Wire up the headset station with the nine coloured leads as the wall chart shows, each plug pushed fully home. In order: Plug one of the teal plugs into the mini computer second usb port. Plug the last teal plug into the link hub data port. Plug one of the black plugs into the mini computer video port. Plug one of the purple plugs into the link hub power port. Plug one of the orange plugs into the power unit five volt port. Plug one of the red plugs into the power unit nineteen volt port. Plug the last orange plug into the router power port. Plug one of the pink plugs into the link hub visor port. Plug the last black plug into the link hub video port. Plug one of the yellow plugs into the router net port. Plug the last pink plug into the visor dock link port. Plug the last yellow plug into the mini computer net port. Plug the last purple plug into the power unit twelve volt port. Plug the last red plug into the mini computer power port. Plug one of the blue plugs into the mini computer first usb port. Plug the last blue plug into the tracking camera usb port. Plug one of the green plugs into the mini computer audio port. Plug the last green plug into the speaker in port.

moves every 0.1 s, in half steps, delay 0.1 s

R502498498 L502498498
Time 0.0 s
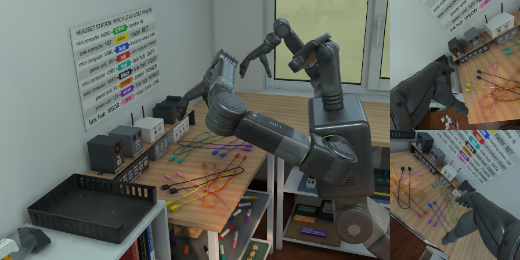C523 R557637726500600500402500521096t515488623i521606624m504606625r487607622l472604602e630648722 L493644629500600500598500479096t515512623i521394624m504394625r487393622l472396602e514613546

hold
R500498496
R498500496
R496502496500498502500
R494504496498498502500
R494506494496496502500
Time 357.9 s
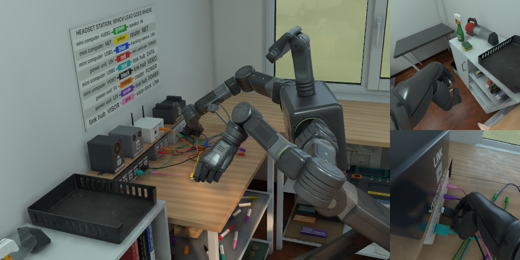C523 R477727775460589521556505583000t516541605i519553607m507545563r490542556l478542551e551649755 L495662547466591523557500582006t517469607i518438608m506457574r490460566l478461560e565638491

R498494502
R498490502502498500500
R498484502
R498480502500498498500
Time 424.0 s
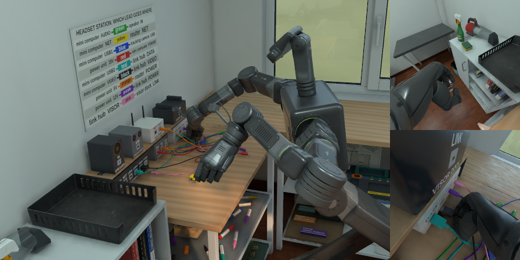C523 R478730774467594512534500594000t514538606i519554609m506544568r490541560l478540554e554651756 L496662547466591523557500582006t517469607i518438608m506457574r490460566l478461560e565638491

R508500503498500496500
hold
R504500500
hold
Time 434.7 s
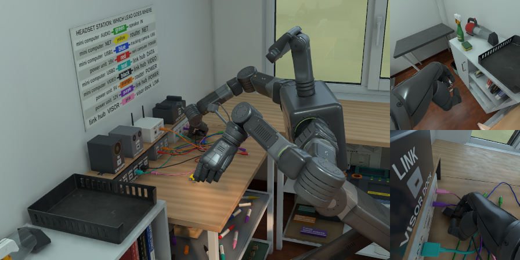C523 R484728780465590525565504576009t518530606i518564608m506544574r490540566l479539560e554650756 L495662547466591523557500582006t517469607i518438608m506457574r490460566l478461560e565638491

Rt500504500i501495499
Rt500502500i500494500
Rt500498499i500498499
Rt500501498i500496498m500500499r500500498l500500499
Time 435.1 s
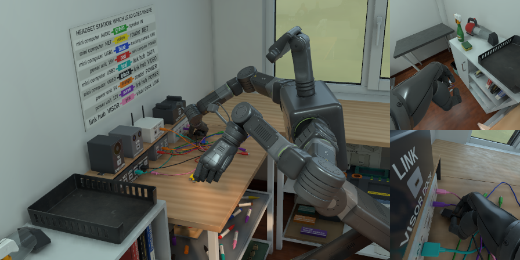C523 R484728780465590525565504576002t518534607i518558608m506544574r490540566l479539560e554650756 L495662547466591523557500582006t517469607i518438608m506457574r490460566l478461560e565638491

Rt500506497i501494497m500500497r500500497l500500497
Rt501508497i502493497l501500497
Ri501494498m500500497r500500497
Rt501506498i501495498m500500497r500500497l501501497
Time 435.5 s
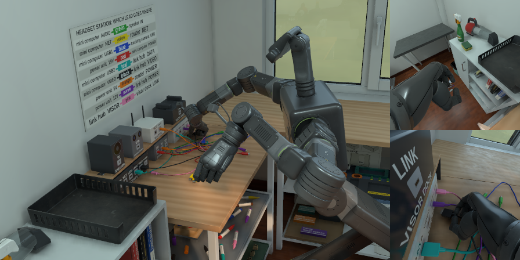C523 R484728780465590525565504576000t518537605i520554606m506544571r490540563l479539557e554650756 L495662547466591523557500582006t517469607i518438608m506457574r490460566l478461560e565638491

Ri501494498m500500497
R502502498i501494497m500500497r500500497
R502506498t501506497m500500497r500500497l500500498
R502508498502500502500t501507497i501493497m500500497l500500498
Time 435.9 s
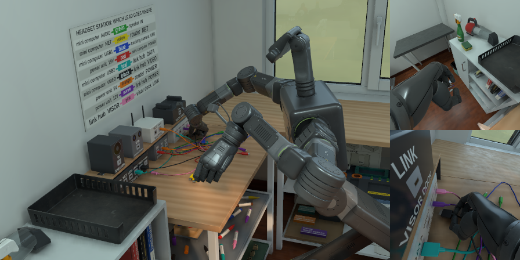C523 R484728780465590525565504576000t518537605i520554607m506544568r490540560l479540554e553650756 L495662547466591523557500582006t517469607i518438608m506457574r490460566l478461560e565638491

R502506498i501493497m500500497r500501497l500500498
hold
Rt501508496i500493496m500500497l500501499
Rm500501498r499501499l500501499
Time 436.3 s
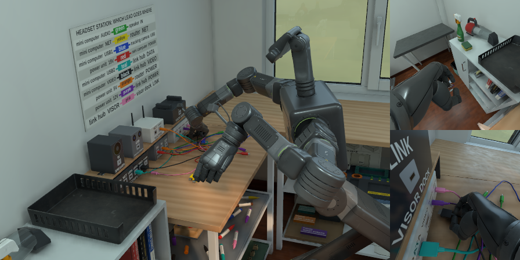C523 R485729779465590526565504576000t518537606i520553607m506544565r491541557l479540552e553651756 L495662547466591523557500582006t517469607i518438608m506457574r490460566l478461560e565638491

hold
hold
Rt502515491i502487491m500500501r500501500
Rt504524483i505479483l500500501
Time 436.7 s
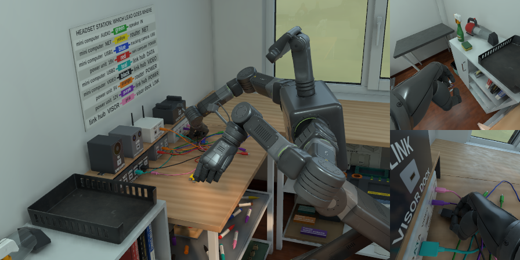C523 R484729779465590526565504576000t517537606i519553607m506545563r490542557l479541551e553651756 L495662547466591523557500582006t517469607i518438608m506457574r490460566l478461560e565638491

R503494490502496498500t505528478i506475478
R503492482502492498500t505528478l500501500
R499490482504488498500m500500499r500501499
R493488487506486500500i506475478
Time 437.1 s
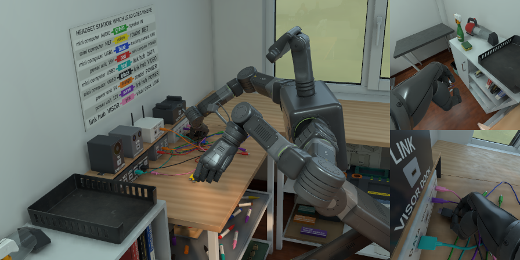C523 R485729777464590526562502579000t517539605i519552607m506545564r490543557l478542552e554650756 L495662547466591523557500582006t517469607i518438608m506457574r490460566l478461560e565638491

R489488491506484500500t506528478l500500499
R488488493506484500500
R490490493506486498500
R490490493506488500500
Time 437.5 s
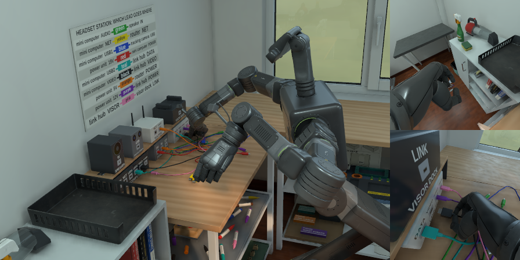C523 R482727776462589526553498585000t517539606i519553607m506545563r490543556l478542551e555650757 L495662547466591523557500582006t517469607i518438608m506457574r490460566l478461560e565638491

R494492494504492500500
R498494498502496500500
hold
hold
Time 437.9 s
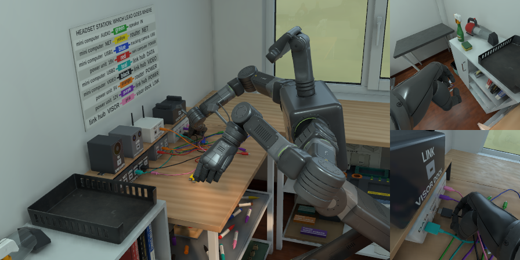C523 R481726775461588526550497587000t517539606i519553607m506545563r490543556l478542551e555650757 L495662547466591523557500582006t517469607i518438608m506457574r490460566l478461560e565638491

hold
R498498500501500508500
R496498500503500514500
R496500500505502516500
R496500500505502516500
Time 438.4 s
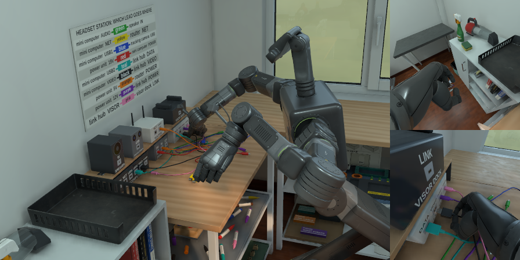C523 R480726775455585527550499587000t517539606i519553607m506545563r490543556l478542551e556650757 L495662547466591523557500582006t517469607i518438608m506457574r490460566l478461560e565638491

R496500500505502516500
R498498500505502516500
hold
R500498500
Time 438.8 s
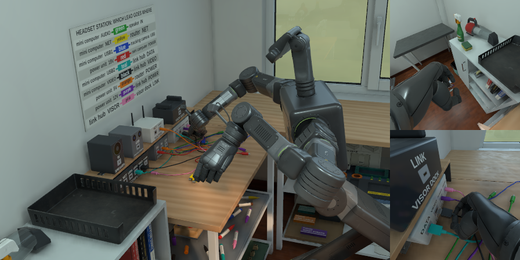C523 R479726775447579530551501586000t517539606i519553607m506545563r490543556l478542551e556651757 L495662547466591523557500582006t517469607i518438608m506457574r490460566l478461560e565638491

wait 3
R500498500
R498498502
R496498502
R496496502
